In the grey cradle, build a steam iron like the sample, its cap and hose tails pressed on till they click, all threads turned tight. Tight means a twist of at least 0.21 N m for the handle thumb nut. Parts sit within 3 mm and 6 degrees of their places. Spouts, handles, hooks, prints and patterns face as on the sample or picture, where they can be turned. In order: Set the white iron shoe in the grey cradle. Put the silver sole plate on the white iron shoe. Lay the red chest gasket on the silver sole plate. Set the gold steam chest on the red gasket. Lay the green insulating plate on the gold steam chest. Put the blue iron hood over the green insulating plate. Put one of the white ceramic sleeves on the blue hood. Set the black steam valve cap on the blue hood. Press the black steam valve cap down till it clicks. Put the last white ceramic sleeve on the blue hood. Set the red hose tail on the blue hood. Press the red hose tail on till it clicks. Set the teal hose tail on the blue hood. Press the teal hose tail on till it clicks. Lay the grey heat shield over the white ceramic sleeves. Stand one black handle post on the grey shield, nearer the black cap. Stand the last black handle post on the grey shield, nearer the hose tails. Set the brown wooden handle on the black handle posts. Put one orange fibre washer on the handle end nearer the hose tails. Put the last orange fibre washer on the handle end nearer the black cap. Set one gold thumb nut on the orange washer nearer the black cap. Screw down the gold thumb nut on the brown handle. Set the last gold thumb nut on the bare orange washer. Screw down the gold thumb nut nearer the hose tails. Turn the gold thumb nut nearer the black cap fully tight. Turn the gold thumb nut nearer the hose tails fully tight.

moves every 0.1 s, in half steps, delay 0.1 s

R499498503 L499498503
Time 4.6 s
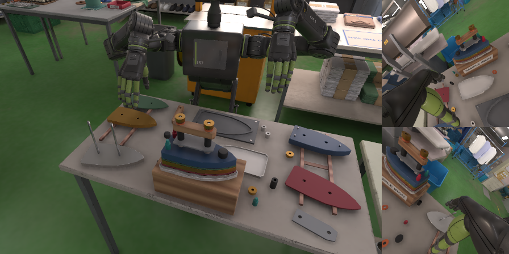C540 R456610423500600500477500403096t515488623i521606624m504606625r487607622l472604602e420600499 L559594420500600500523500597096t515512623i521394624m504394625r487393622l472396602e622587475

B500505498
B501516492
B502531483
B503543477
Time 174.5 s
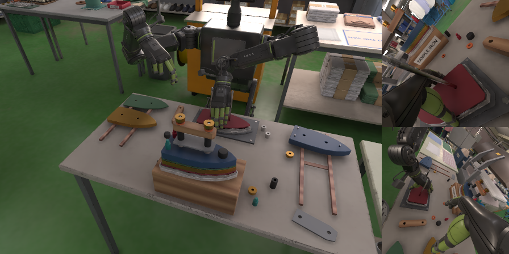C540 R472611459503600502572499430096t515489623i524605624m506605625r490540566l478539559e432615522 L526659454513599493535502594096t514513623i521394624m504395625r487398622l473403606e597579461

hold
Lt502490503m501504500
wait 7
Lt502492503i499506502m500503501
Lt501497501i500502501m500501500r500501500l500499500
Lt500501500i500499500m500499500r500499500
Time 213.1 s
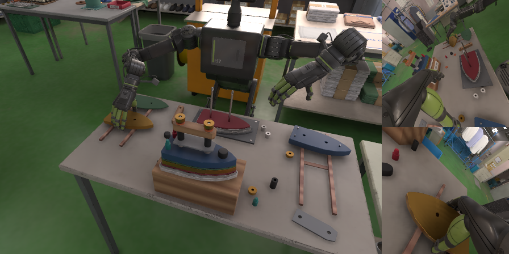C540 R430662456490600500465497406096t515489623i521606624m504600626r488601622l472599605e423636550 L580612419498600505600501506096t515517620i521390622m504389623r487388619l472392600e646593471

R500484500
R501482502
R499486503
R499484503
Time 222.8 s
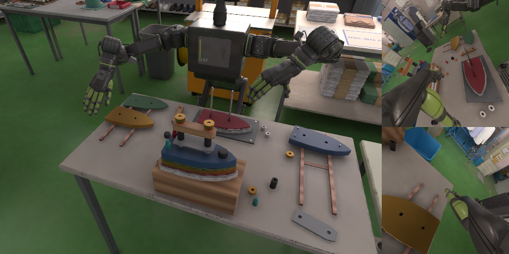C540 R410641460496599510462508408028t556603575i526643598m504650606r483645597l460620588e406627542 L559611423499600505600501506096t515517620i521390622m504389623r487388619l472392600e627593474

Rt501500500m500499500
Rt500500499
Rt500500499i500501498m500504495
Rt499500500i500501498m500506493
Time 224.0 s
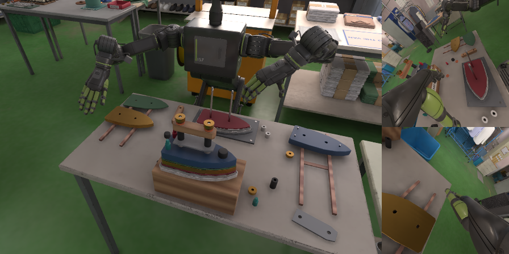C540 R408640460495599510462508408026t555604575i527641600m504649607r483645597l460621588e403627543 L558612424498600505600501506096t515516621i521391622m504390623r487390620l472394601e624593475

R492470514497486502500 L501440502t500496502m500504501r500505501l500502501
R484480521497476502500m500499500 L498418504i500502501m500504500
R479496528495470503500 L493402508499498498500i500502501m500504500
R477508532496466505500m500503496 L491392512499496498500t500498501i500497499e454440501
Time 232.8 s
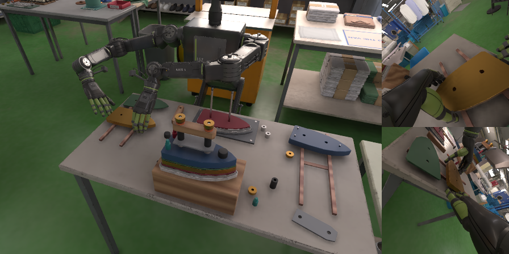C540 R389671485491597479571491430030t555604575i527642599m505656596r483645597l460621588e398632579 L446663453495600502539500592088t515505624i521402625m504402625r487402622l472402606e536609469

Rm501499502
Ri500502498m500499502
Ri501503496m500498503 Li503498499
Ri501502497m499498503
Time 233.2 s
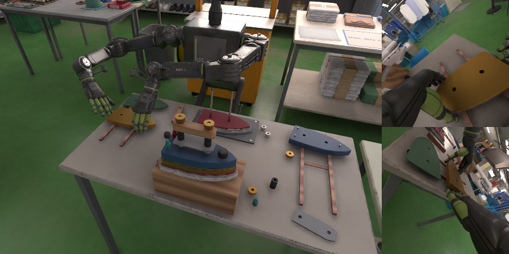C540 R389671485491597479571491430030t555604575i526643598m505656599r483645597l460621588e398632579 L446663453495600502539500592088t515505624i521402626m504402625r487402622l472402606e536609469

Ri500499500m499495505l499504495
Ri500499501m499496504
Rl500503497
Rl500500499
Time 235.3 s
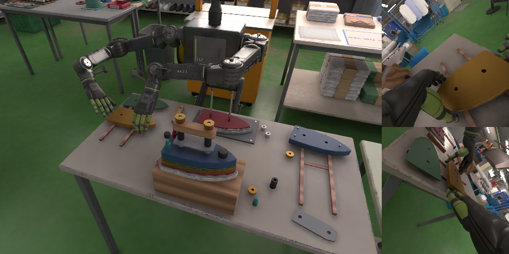C540 R390671484491597479571491430028t555604575i527644597m505652604r483645597l460623585e398633580 L447663452495600502539500592088t515505624i521402625m504402625r487402622l472402606e538612468

Rm501497502 Lt500494500i500506500m500506500r500505500l500506502
Rm500501498 Lt500488500i500512500m500512500r500511500l500511503
Rm499501497 Lt500489500i500512500m500512500r500511500l500512503
Rm498500498 L502498499t500503500i500512500m500512500r500511500l499504500
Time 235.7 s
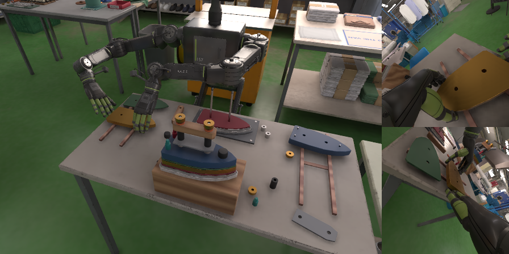C540 R390671484491597478571491430028t555604575i527643597m505651605r483645597l460623585e398633579 L447663452495600502540500592078t515501624i521408625m504408625r487407622l473410609e538612468

Rm499499500 Lt500497501i500501501m500498500r500503500l499497499
Rm500500501 Lt501489501i500503501m500497500r500501500
Lt501480500i500503500m500497499
Rm500500501 Lt501483500i500506500
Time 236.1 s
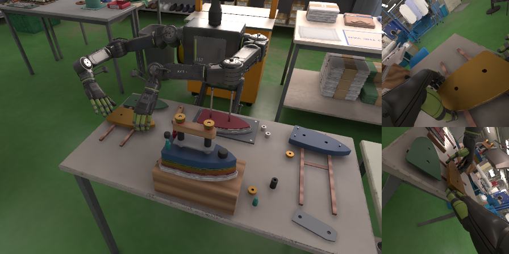C540 R390672484491597479571491430028t555604575i527643597m504651603r483645597l460623585e398633579 L447663452495600502539500592072t515499625i521411626m504413626r487415622l473417611e538612468

Lt502487500i499509500m500501500l499497498
Lt502488500i499513500m500503500r500502500l499498498
hold
hold
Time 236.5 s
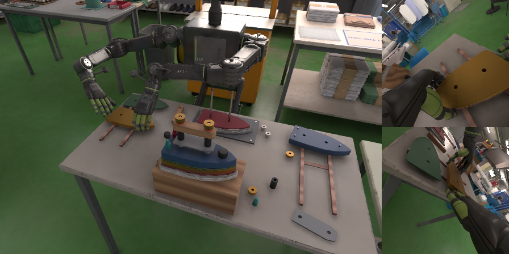C540 R390671484491597479571491430028t555604575i527643597m504651604r483645597l460623585e398633579 L447663452495600502540500592068t514495625i521409625m504413625r487415622l473416611e538612468

hold
R504498500
R506498499
R508498498m500499501
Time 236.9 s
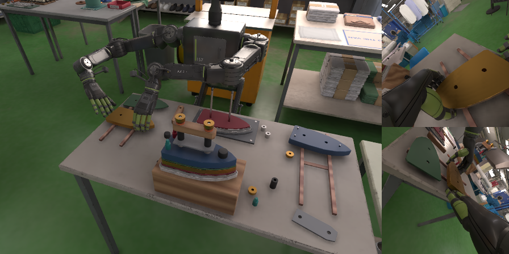C540 R390671484491597479571491430028t555604575i527643597m504651604r483645597l460623585e398633579 L447663452495600502540500592068t514495625i521410625m504414625r487417622l472415609e538612468

R508496498i500501499m501499502
R511496498i500502498m502499502
R511498498i500503496
R508498498i500504494m503500500 Lt503487500m500501500
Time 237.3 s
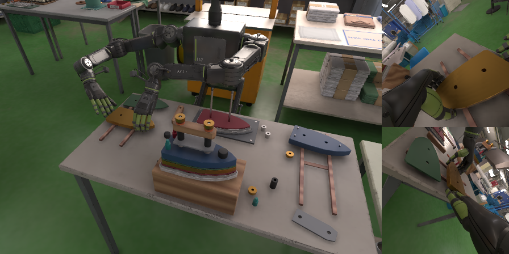C540 R391671484491597479571491430027t555604575i527642599m504650605r483645597l460623585e398633579 L447663451495600502539500592068t514495625i521410625m504414625r487417622l472415609e538612468

Ri500506491m504500499
Ri501507490m504501497
Ri501509488m504502496
Ri501508491m503501498
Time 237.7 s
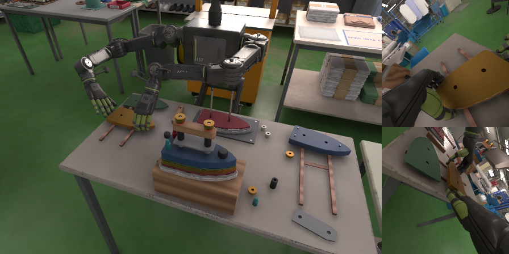C540 R391672484491597479571491430027t555604575i526642597m505651604r483645597l460623585e398633579 L447663451495600502539500592068t514495625i521410625m503414625r487417622l472415609e538612468

Ri501504496m501500500
Ri501502499m498498503 Lt505487500
Rm496496506
Ri502502498m494493509
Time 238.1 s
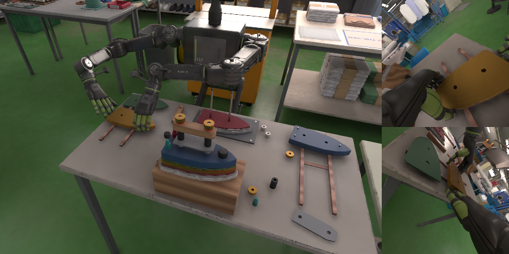C540 R392672484491597479571491430028t555604575i526644597m507651603r483645597l460623585e398633579 L448663451495600502539500592068t513495625i520410625m503414625r487417622l472415609e538612468

R506494499i503502497m493493508 L499496505
R504494500i503504495m494493506 L499494505
R504492500i503506491m497496503 L499490505
R503490501m502503496 L498488504t506487500
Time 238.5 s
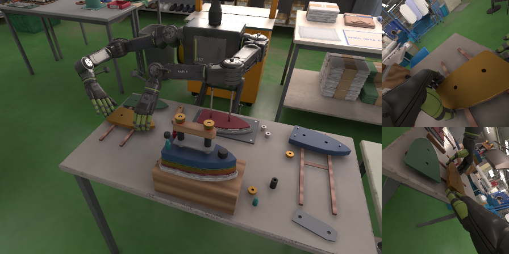C540 R392671484491597478571491431025t555604575i527641600m500648608r483645597l460623585e398633579 L448663451495600502539500592068t513495625i521410625m503414625r487417622l472415609e538612468

R504488500i501506491m507504494 L498484504
R504486500i499506491m510505492 L499482505
R506482499i498506491m505503497 L500482504
R507480500i497506491m504504497 L500482504
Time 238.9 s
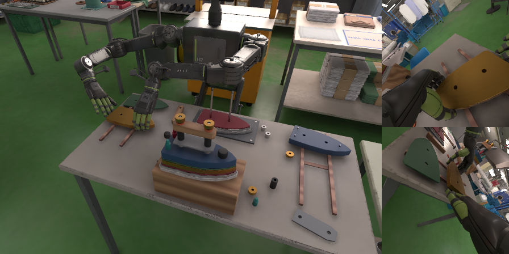C540 R392670484491597479571492430027t555604575i528642599m504649605r483645597l460623585e398633579 L447661451495600502539500592068t514495625i521410625m503414625r487417622l472415609e538611468

R506480499i497506491m500500502 L499482503
R504482500i499506491m498501501 L499482503
R504486500i502506491m496501500 L499484503
R504488500i506506492m497500500
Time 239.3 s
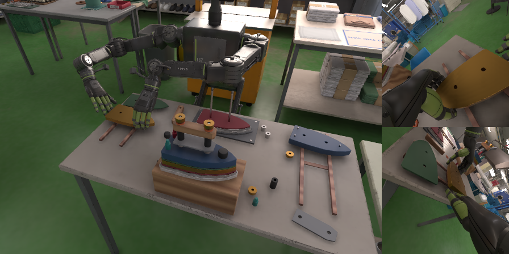C540 R392668484491597479571492430028t555604575i523643598m506651605r483645597l460623585e398632579 L447659451495600502539500592068t515495625i521410625m503414625r487417622l472415609e538610468

Ri508506492m499500499 L500490504
R506490499i509505492m501500499
Ri507505491m501500500
Ri503506491
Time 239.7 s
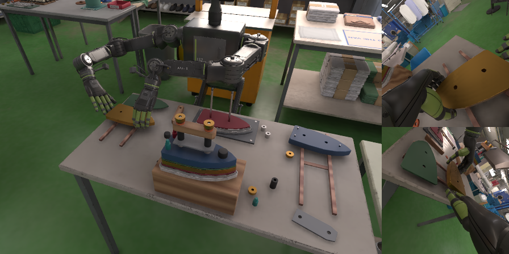C540 R391667484490597479571492430028t555604575i529643597m504651604r483645597l460623585e398632579 L448658451495600502540500592068t514495625i521410625m503414625r487417622l472415609e538610468

Ri498506491
Ri493507491
Ri490507491
Ri490506490
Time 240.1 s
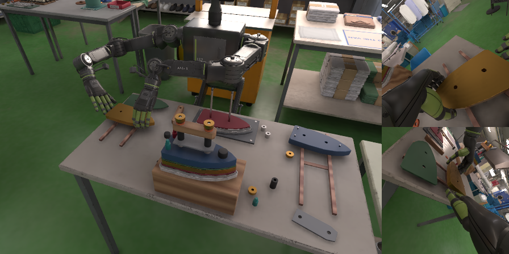C540 R392667484490597479571492430028t555604575i528643597m504651605r483645597l460623585e398632579 L448658451495600502540500592068t514495625i521410625m503414625r487417622l472415609e538610468

Ri494506490 L498492504
Ri502505492
Ri511503495
R504490500i517500499 L500490504
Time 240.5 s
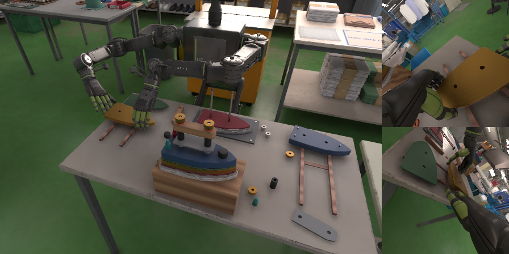C540 R392667484491597479571492430029t555604575i519645593m504651605r483645597l460623585e398632579 L447658451495600502539500592068t517495625i520410625m503414625r487417622l472415609e538610468

R506486499i517499501 L500486504
R507482500i515496504 L499482503
R509480499i506496505m500500499 L499480503
R506480499i494501501m500502496 L499480503
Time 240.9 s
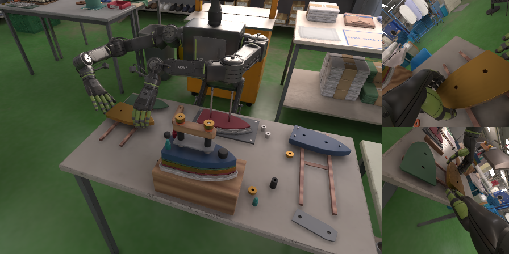C540 R392666484491597479571492430026t555604575i537640599m504649607r483645597l460623585e398632579 L447657451495600502540500592068t514495625i521410625m504414625r487417622l472415609e538609468

R506478499i484506495m500506491 L499480503
R504480500i484509490m501510487 L499480503
R506482499i484507490m503513485 L499482503
R507484500i485506490m506510490 L500484504
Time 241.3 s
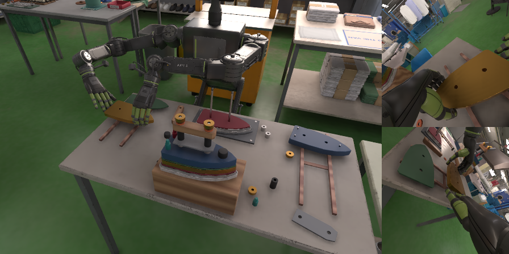C540 R392663483490597479571492430026t555604575i526642599m502649605r483645597l460623585e397631578 L447654451495600502539500592068t515495625i520410625m504414625r487417622l472415609e538608468

R507486500i492506490m508504497
Ri508506492m510500501
Ri512502498m511497503
R506494499i518502496m509494506 Lt503487500
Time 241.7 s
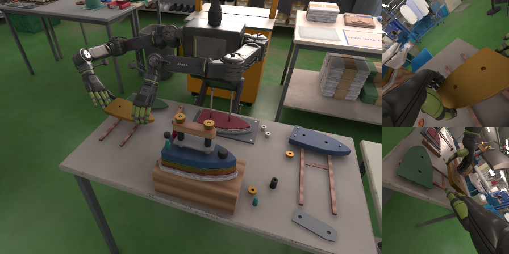C540 R392661484491597479571492430031t555604575i518646593m505654601r483645597l460623585e397631578 L448653451495600502539500592068t515495625i520410625m503414625r487417622l472415609e538608468

Ri518501495m502493508
Ri517500496m493496506
Ri508500497m492501500
Ri494502499m494503496 L499492503t508487500
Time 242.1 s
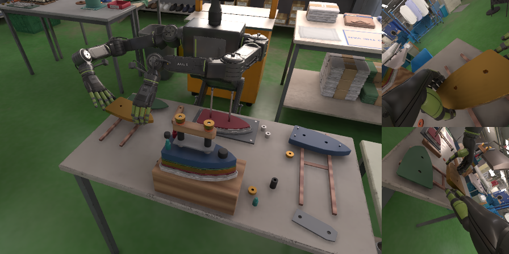C540 R392662483491597479571492430026t555604575i538643596m511647609r483645597l460623585e397631578 L447653451495600502540500592067t512495625i521410625m504414625r487417622l472415609e538608468

Ri483504498
Ri483503499m499502497
Ri483503497m499503496
Ri486503495m499505494
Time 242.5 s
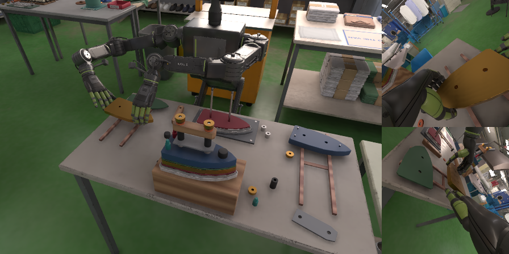C540 R392662483491597479571492430026t555604575i525642598m504649606r483645597l460623585e397631578 L447653451495600503540500592067t516495625i521410625m504414625r487417622l472415609e538608468

Ri493505493m500507492
R504496500i506505494m502508491 Lt501487500
Ri518505492m506507492
Ri518505492m508505495 L499490503
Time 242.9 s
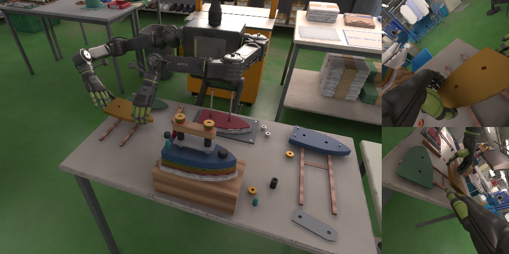C540 R392662483491597479571492430029t555604575i516645594m502652603r483645597l460623585e397631578 L447653451495600502539500592067t517495625i520410625m504414625r487417622l472415609e538608468

R505496501i518504491m507503497
Ri514504491m504500500
R504496500i505505491m499497503
Ri492506492m494497502
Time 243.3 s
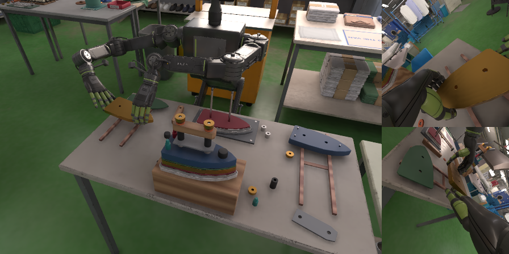C540 R392662484491597479571492430032t555604575i539647591m510654601r483645597l460623585e397631578 L447653451495600502539500592067t514495625i521410625m504414625r487417622l472415609e538607468

Ri483503497m495497503
Ri483500501m497499501 Lt506488500m500502500
Ri482495505
Ri485490509 Lt501487500
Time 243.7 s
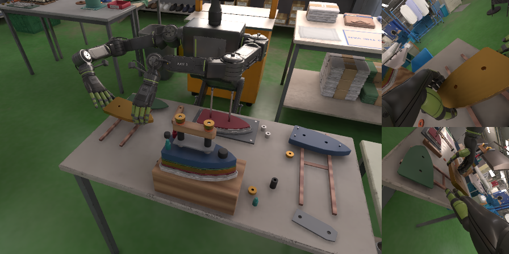C540 R392662483491597479571492430030t555604575i526648591m505650605r483645597l460623585e397631578 L447653451495600503539500592067t516495625i520410625m503414625r487417622l472415609e538607468

Ri493489510
Ri505493508m501502498 Lt498487500
Ri511501501m504507493
Ri510506495m505511488
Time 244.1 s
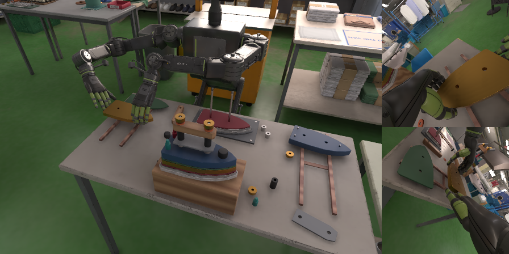C540 R392662483491597479571492430022t555604575i517636603m503646609r483645597l460623585e397631578 L447653451495600502539500592066t516494625i520410625m503415625r487417622l472415609e538607469

Ri506507494m505514483
Ri502504495m503513483
Ri501503497m500511485
R507494500i500501499m498508488
